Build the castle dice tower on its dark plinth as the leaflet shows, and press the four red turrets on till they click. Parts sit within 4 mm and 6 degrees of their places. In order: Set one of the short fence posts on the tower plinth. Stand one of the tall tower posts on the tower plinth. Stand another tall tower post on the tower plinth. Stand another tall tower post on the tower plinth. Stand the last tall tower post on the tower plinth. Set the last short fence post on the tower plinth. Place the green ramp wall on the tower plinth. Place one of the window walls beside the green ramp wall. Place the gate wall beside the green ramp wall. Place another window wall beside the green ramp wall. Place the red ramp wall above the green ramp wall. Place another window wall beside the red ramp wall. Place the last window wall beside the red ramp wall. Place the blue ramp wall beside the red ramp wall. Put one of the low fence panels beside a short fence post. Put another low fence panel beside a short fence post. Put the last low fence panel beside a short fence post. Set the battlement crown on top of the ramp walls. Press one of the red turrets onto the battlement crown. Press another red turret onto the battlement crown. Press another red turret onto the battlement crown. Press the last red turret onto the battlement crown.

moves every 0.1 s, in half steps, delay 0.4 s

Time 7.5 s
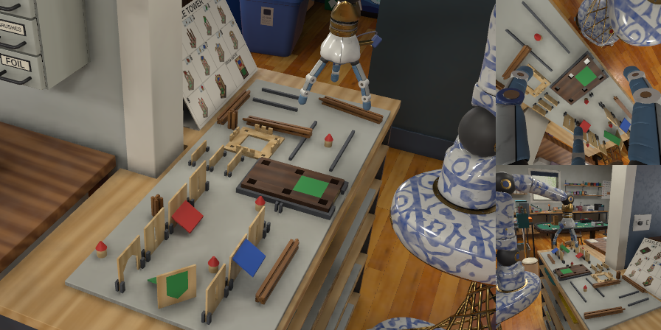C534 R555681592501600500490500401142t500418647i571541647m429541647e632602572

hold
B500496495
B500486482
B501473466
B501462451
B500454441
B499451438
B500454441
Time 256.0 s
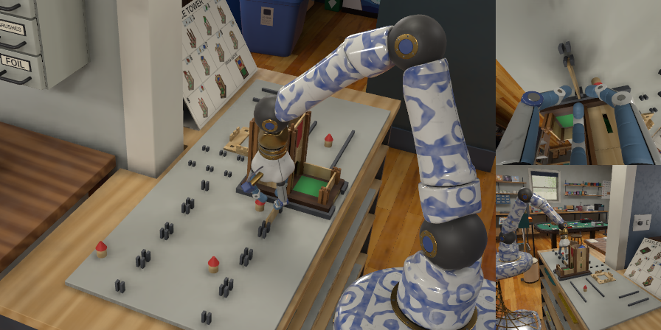C534 R523728553509597522465483592026t500479647i518510647m482510646e572613512

hold
hold
R511512500
R518524502500502500500
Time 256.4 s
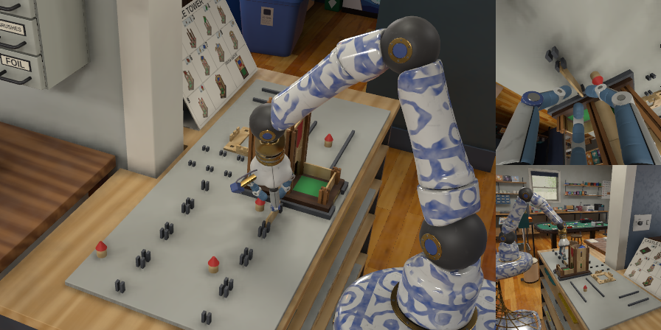C534 R523728552511595528486474595026t500479647i518510647m482510646e569612509

R514530503
R504530499
R501528498
R500524500
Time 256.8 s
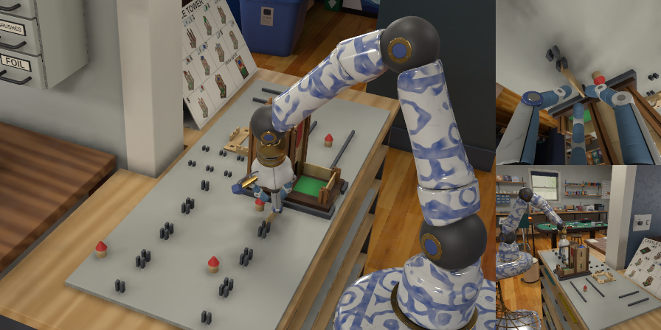C534 R524729552512595528486474596026t500479647i518510647m482510646e569612509

R500516500
hold
hold
hold
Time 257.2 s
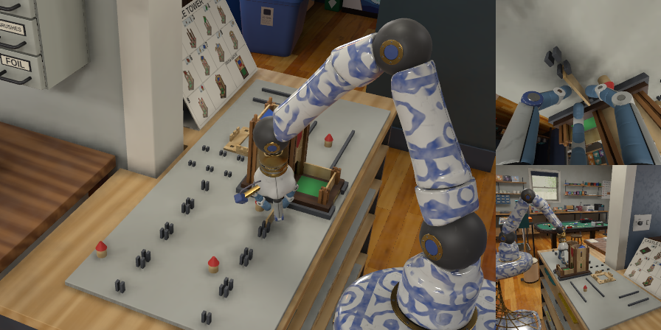C534 R525735552512595528487474596026t500479647i518510647m482510646e567614511

R499498502t500506500i495498500m504498500
R497498503
Rt500506500i495497500m504497500
Rt500506500i495497500m504497500
Rt500505500i495497500m504497500
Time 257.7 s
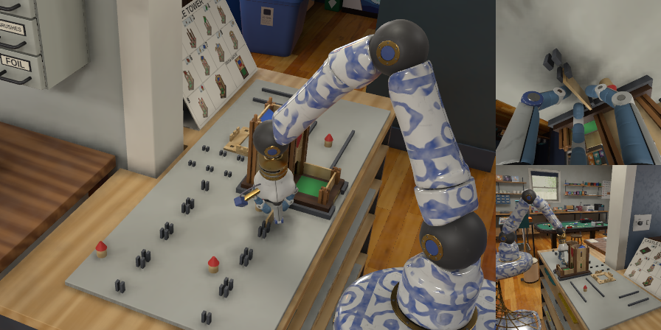C534 R525737552512595528487474596026t500479647i518510647m482510646e566615512

Rt500506500i495497500m504498500
Rt500506500i495497500m505498500
Rt500500499i499499499m505498500
Rm505497500
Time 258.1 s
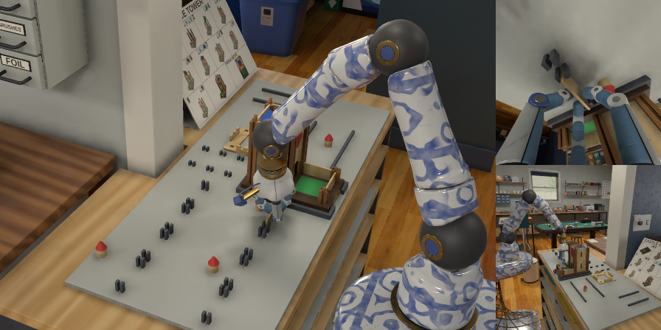C534 R525737553512595528487474596012t500487647i512507647m487507647e566615512

Rt500499499m505497500
Rt500506498i492495496m506497496
R500498500t500515493i481489488m516492488
R500486500t500522487i472484479m524487479
